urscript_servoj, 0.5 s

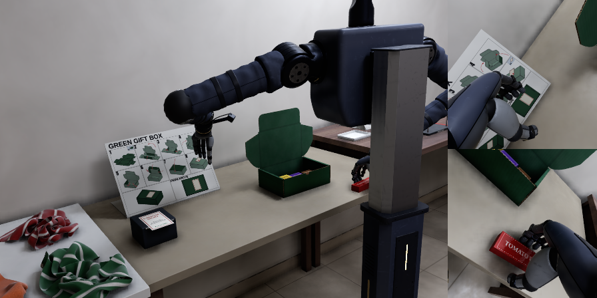R joints 14 65 -83 120 -20 -46 86, 289 -233 24, 0 0 -100, 96 28 0, 62, tips 15 9 124, 21 85 125, 4 85 125, -12 86 121, -28 87 110. L joints 21 75 -44 111 50 -42 30, 481 359 184, 0 0 -100, -98 21 0, 64, tips 15 -7 125, 21 -86 126, 4 -86 126, -12 -87 122, -27 -89 109. Torso joints 829. Base. Camera -951 813 658, 90 -33 -28, -36 -93 -7
servoj([0.2491, 1.1370, -1.4445, 2.0904, -0.3481, -0.7964, 1.4962]) # right
rq_move(92) # right
set_thumb([0.015, 0.009, 0.124]) # right
set_index([0.021, 0.085, 0.125]) # right
set_middle([0.004, 0.085, 0.125]) # right
set_ring([-0.012, 0.086, 0.121]) # right
set_little([-0.028, 0.087, 0.110]) # right
servoj([0.3741, 1.3058, -0.7640, 1.9444, 0.8744, -0.7353, 0.5279]) # left
rq_move(85) # left
set_thumb([0.015, -0.007, 0.125]) # left
set_index([0.021, -0.086, 0.126]) # left
set_middle([0.004, -0.086, 0.126]) # left
set_ring([-0.012, -0.087, 0.122]) # left
set_little([-0.027, -0.089, 0.109]) # left
set_torso([0.829])
set_base([0.000, 0.000, 0.0000])

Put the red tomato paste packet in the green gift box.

servoj([0.2432, 1.1285, -1.4424, 2.0739, -0.3568, -0.7906, 1.5023]) # right
rq_move(148) # right
set_thumb([0.015, 0.023, 0.124]) # right
set_index([0.021, 0.073, 0.125]) # right
set_middle([0.004, 0.073, 0.125]) # right
set_ring([-0.013, 0.074, 0.121]) # right
set_little([-0.028, 0.076, 0.110]) # right
set_middle([0.004, -0.087, 0.126]) # left
set_base([0.000, 0.000, 0.0003])
